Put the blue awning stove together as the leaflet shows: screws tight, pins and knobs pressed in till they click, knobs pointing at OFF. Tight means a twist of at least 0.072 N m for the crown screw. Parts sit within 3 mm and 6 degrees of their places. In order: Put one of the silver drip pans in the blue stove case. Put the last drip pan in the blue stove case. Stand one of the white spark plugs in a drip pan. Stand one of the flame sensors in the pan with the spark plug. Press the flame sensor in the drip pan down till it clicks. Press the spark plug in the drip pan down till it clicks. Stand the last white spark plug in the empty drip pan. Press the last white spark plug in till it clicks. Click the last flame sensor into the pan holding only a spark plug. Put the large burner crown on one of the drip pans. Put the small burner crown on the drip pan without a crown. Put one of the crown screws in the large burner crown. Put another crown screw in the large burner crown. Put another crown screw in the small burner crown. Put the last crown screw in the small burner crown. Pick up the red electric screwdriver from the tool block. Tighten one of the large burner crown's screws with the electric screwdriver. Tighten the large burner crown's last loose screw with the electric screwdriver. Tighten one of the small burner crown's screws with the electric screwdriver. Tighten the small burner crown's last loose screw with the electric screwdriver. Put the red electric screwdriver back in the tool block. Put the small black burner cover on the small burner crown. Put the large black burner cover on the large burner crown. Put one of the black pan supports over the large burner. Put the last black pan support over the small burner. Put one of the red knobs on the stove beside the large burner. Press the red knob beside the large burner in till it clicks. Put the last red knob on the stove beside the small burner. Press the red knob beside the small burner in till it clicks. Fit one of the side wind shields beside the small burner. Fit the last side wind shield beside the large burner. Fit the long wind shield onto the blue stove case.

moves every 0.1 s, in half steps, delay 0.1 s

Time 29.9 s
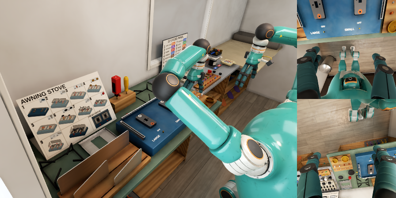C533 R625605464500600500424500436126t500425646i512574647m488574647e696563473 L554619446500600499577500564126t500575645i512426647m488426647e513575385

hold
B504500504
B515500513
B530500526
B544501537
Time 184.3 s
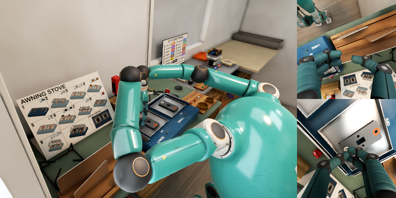C533 R494659453503600491539490408000t500498643i512511647m488504645e565605474 L484628392500600500409500458020t500519629i512482631m488482631e489599323

R496520498t500506498i500492498m500496498
R496504498t500501500i500499500m500499500
R498498498t500499500i500502500m500502500
R500498498t500497499i500504500m500503500
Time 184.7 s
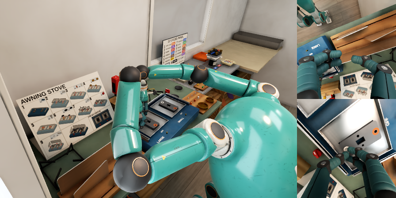C533 R494659453504599491539490409000t500498644i512510647m488504646e565605474 L483629392500600500409500458020t500519629i512482631m488482631e489600323

Rt500496499i500505500m500504499
Rt500490500i500509500m500509500
Rt500489502i500505500
Rt500490502i500501500m500507501
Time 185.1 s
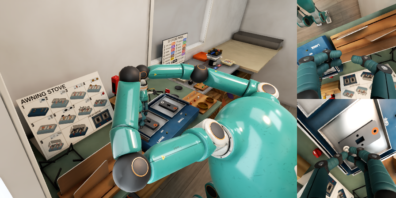C533 R494658453504600491539490409002t500493643i512515647m488509645e565604474 L483629392500600500409500458020t500519629i512482631m488482631e489600323

hold
R498496500t500496501i500499500m500503501
R500474500
R506454502500498500500
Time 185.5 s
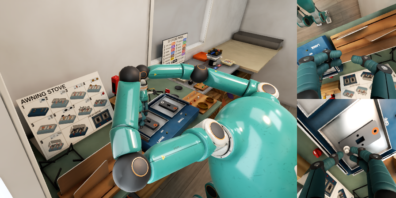C533 R494658453504600491539490409016t500483645i512517647m488515646e565604474 L483629392500600500409500458020t500519629i512482631m488482631e489600323

R530458522502496500500
R556472544502496500500
R574488558502496500500
R582498562500496500500e570484602
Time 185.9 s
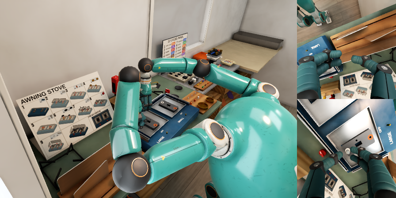C533 R500650458503600493541492409017t500482645i512517647m488516647e570598483 L483629392500600500409500458020t500519629i512482631m488482631e489600323

R582502562500496500500e574484590
R582502560502494498500e574494578
R582502560502494498500e576498570
R582502562502496500500
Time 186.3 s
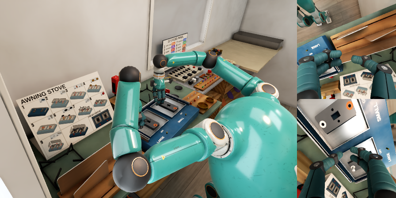C533 R518649472502600494545494411017t500482645i512517647m488516647e586596503 L483629392500600500409500458020t500519629i512482631m488482631e489599323

R582502562500496500500
R582500562500494500500
R582500562502494498500
R582500562502496498500
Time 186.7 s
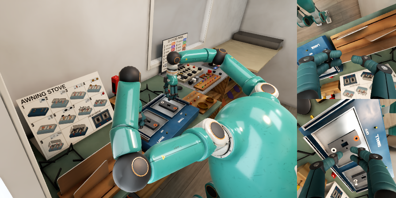C533 R535649486501600495548495412017t500482645i512517647m488516647e605596517 L483629392500600500409500458020t500519629i512482631m488482631e490599323

R582502562502496500500
R582506562502496500500
R580514562502496500500
R578522560502494500500
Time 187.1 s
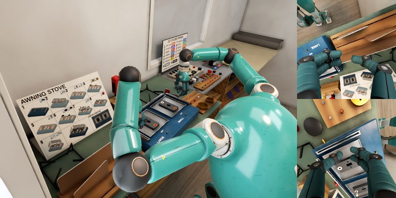C533 R553650500501600497551497414017t500482645i512517647m488516647e625597524 L483629392500600500409500458020t500519629i512482631m488482631e490599323

R576536558502494500500e588510508
R572548556502496500500
R566554552502496500500
R562558546502496500500
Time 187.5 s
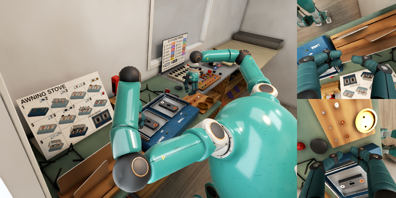C533 R570657514500600499554499416017t500482645i512517647m488516647e644600526 L483629392500600500409500458020t500519629i512482631m488482631e489600323

R550548538502496500500
R536534528
R518518514
R506506504
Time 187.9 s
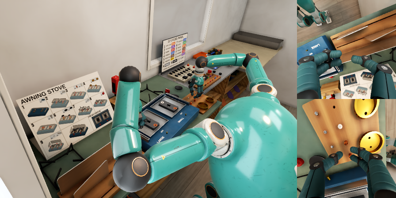C533 R580667522500600500556500417017t500482645i512517647m488516647e656603526 L483629392500600500409500458020t500519629i512482631m488482631e489600323

hold
hold
hold
R504516502
R506534502500498500500
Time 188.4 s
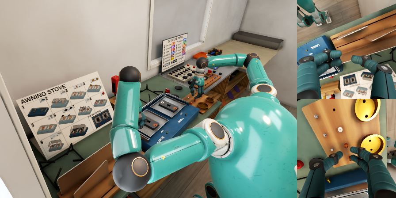C533 R581668523500600500556500417017t500482645i512517647m488516647e657604525 L483629392500600500409500458020t500519629i512482631m488482631e489600323

R506538502
R502532502
R500518500
hold
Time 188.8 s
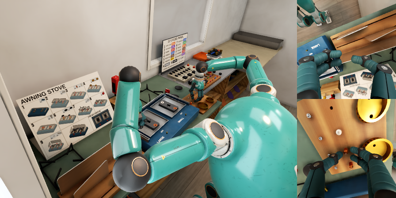C533 R582676523500600500557500418017t500482645i512517647m488516647e657606526 L483629392500600500409500458020t500519629i512482631m488482631e489600323

hold
R500500500t500504500i500495500m500496500
Rt500505500i500494500m500495500
Rt500505500m500495500
Rt500505500i500494500m500495500
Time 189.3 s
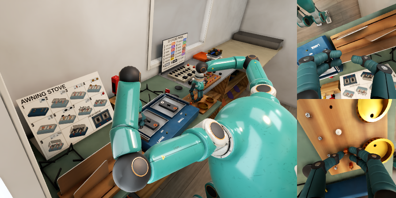C533 R582676523500600500557500418010t500486645i512513647m488513647e657606526 L483629392500600500409500458020t500519629i512482631m488482631e489600323

Rt500505500i500494500m500495500
Rt500499500i500499499m500495500
Rt500499500m500495500
Rt500504498i500495498m500499499
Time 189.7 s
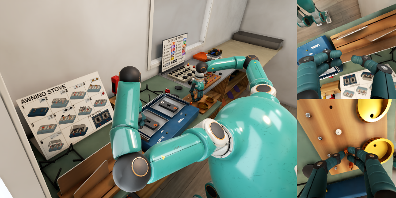C533 R582676523500600500557500418005t500487646i512511647m488508647e657606526 L483629392500600500409500458020t500519629i512482631m488482631e489600323

Rt500508497i500494498m500498498
Ri500494499
Rt500506498
Rt500504499i500493498
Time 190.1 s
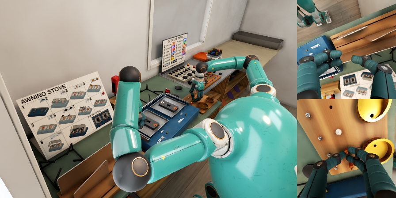C533 R582676523500600500557500418002t500489645i512511648m488505645e657606526 L483629392500600500409500458020t500519629i512482631m488482631e489600323

hold
hold
R500488500
R500478500
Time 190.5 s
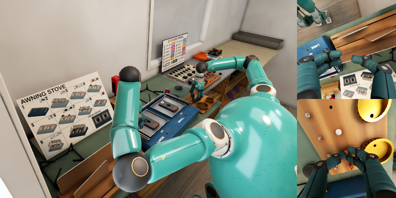C533 R582676523500600500557500418002t500489646i512511648m488505645e657606526 L483629392500600500409500458020t500519629i512482631m488482631e489600323

R498482500
hold
hold
hold
R502476500t500510496i500489496m500496499
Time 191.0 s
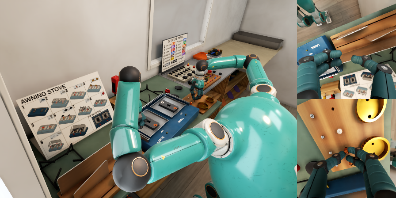C533 R582673523500600500557500418002t500489646i512511648m488505645e657605526 L483629392500600500409500458020t500519629i512482631m488482631e489600323

R500446498t500518491i500483492m500491496
R494420496t500523488i500478490m500487494e500468494
R488410486498500500500t500521488i500477489e488462494
R468428462496498498500t500520489
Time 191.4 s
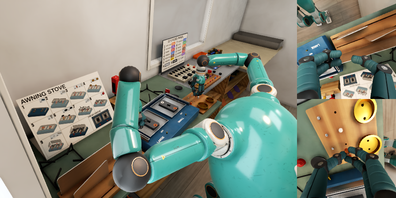C533 R582662523500600500557500418000t500492645i512511648m488500643e658602525 L483629392500600500409500458020t500519629i512482631m488482631e489600323

R444456436i500475488m500492496
R430482422498498498500t500519490
R428494416498498498500
R430500418e410490496
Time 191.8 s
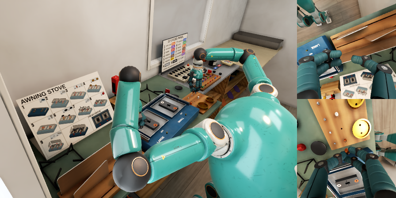C533 R572651510501600498558498419000t500492644i512512648m488498642e645597526 L483629392500600500409500458020t500519629i512482631m488482631e489599323

R428500418498500498500
R428500416496498498500
R428500416
R430500418
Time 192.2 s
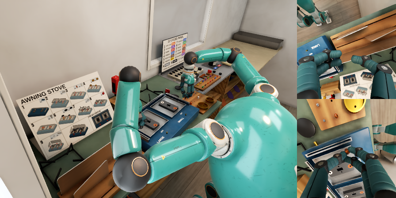C533 R555651489504600496559495419000t500492644i512512648m488498642e619596522 L483629392500600499409500458020t500519629i512482631m488482631e489600323

R430500418498500500500
R428500418498498500500
R428500416498498500500e410492448
R430500418e418492444
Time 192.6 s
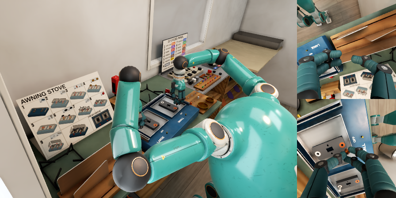C533 R541651473504600495559494420000t500492644i512512648m488498642e603596516 L483629392500600500409500458020t500519629i512482631m488482631e489600323

R430498418498500500500e424496440
R430500418498498500500t500518490i500474487
R430500420498498500500
R436506426
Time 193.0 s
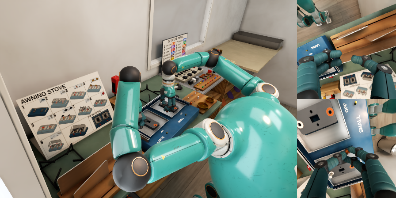C533 R526651455505600494560492420000t500492644i512512648m488498642e585595502 L483629392500600499409500458020t500519629i512482631m488482631e489599323

R446510436498498500500
R458518450
R470520466
R484514482
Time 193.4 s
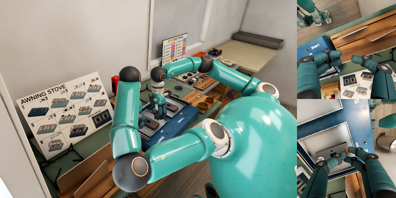C533 R514654440507600493561490421000t500492644i512512648m488498642e573597487 L483629392500600500409500458020t500519629i512482631m488482631e489599323

hold
hold
R500500502
hold
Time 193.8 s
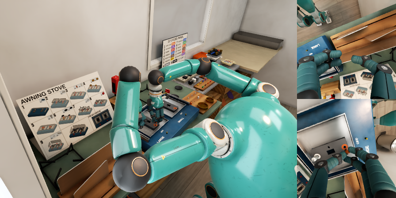C533 R513656438506600493561490421000t500492644i512512648m488498642e571598485 L483629392500600500409500458020t500519629i512482631m488482631e489599323

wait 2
R502506504
R502512508
R500512506
R498510500
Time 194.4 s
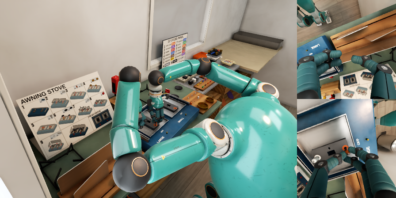C533 R513657439506600493561490421000t500492644i512512648m488498642e572599486 L483629392500600500409500458020t500519629i512482631m488482631e489599323

R498512498
R498514500t500518491i500473486
R498518502
R498522502
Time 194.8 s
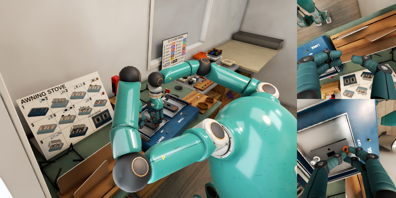C533 R512659439506600493561490421000t500492644i512512648m488498642e571600486 L483629392500600500409500458020t500519629i512482631m488482631e489599323

R500518502
hold
hold
R498508502t500513494i500479491m500495497
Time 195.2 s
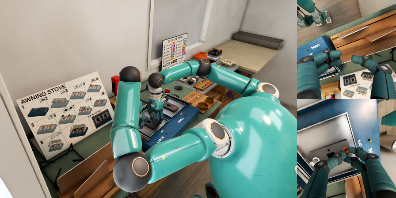C533 R512660439506600492561490421000t500492644i512511648m488498642e571601486 L483629392500600500409500458020t500519629i512482631m488482631e489599323

R498504502t500505498i500493497m500498499
R498504500t500499500i500501500m500501500
Rt500498500i500502500m500502500
R500504500t500497500i500502500m500503500
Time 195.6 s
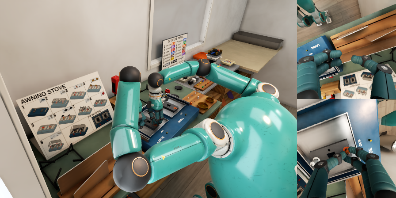C533 R512660439506600492561490421000t500491645i512513648m488499643e571601486 L483629392500600500409500458020t500519629i512482631m488482631e489599323

Rt500496500i500503500m500504500
R500490498t500493500i500503499m500511502
R500480496i500502499m500512503
R500484496t500497500i500500499m500510503
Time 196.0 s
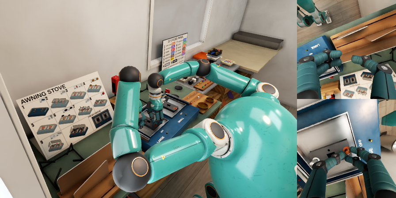C533 R512659439506600493561490421006t500487645i512516648m488504643e571600486 L483629392500600500409500458020t500519629i512482631m488482631e489599323

Rm500506502
R500500500t500500501m500504502
Rm500502501
hold
Rm500501500
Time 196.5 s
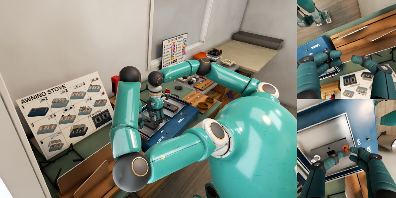C533 R512657438506600493561490421015t500483646i512516647m488515647e571599485 L483629392500600500409500458020t500519629i512482631m488482631e489599323

hold
R502500500
R504500500
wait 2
R500500500
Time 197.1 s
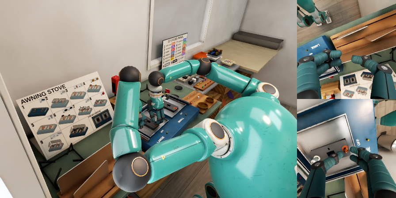C533 R513657438506600493561490421015t500483646i512516647m488515647e572599486 L483629392500600500409500458020t500519629i512482631m488482631e489599323

hold
Rt500505500i500495500m500496500
Rt500506500i500494500m500495500
Rt500506500m500495500
Rt500506500i500494500m500495500
Rt500506500i500494500m500495500
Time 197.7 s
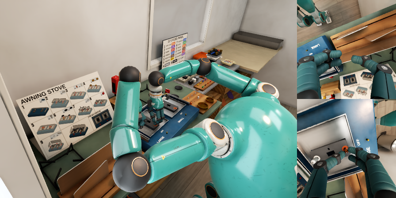C533 R513657438506600493561490421005t500489646i512511647m488511647e572599486 L483629392500600500409500458020t500519629i512482631m488482631e489599323

Rt500501500i500494500m500495500
Rt500502499i500498499m500499499
Rt500506497i500495497m500497498
Ri500496497
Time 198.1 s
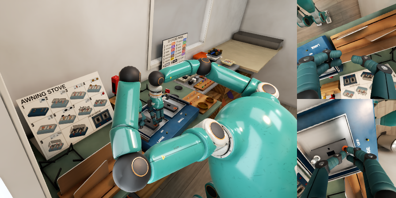C533 R513657438506600493561490421000t500491646i512508647m488507646e572599486 L483629392500600500409500458020t500519629i512482631m488482631e489599323

Rt500507497i500495498m500496499
Rt500506498i500494498
Rt500506498m500496499
R498506502t500507497i500492497
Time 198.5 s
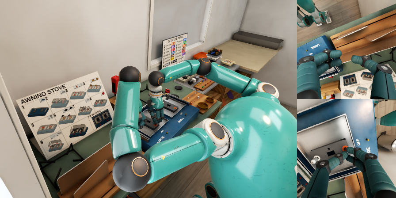C533 R513657438506600493561490421000t500495644i512508647m488505646e572599486 L483629392500600500409500458020t500519629i512482631m488482631e489599323

R496512502m500496498
R496520502t500508496i500491496m500495498
R498528504i500489495
R498536504t500508496m500494497
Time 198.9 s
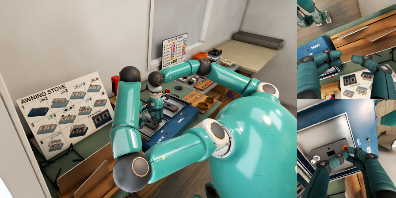C533 R512658438506600492561490421000t500497644i512509647m488504645e571600485 L483628392500600500409500458020t500519629i512482631m488482631e489599323

R498542506t500506497i500489496m500495498
R498542504t500502500i500491498m500498499
R500540504t500501501i500491499m500499500
hold
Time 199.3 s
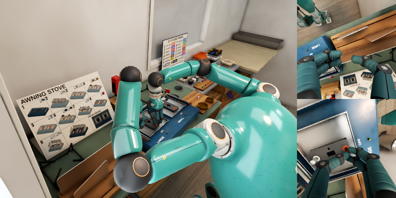C533 R512659438506600492561490421000t500498642i512511646m488505645e571600485 L484628392500600500409500458020t500519629i512482631m488482631e489599323

hold
R500520504t500500501i500495499m500499499
R500504504t500499500i500499500
R500500502t500499500i500502500m500501500
R500500502t500498499i500503500m500503500
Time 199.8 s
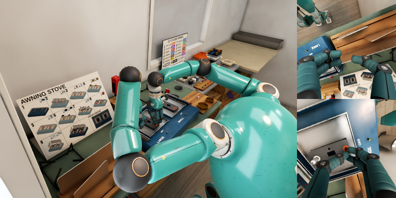C533 R512658439507599492561490421000t500497643i512511647m488506646e571600485 L483629392500600500409500458020t500519629i512482631m488482631e489600323

R500500502t500497499i500504500m500504500
Rt500491501i500507500m500508501
R500500500t500489502m500508501
Ri500502500
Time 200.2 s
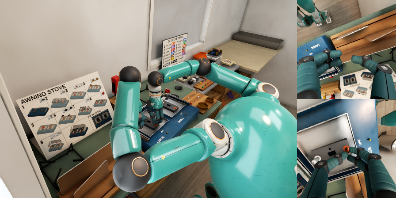C533 R512658439506600493561490421002t500493643i512515647m488510646e571600485 L483629392500600500409500458020t500519629i512482631m488482631e489599323

Rt500494502i500498500
R502498496
R504496494t500498501m500501500
hold
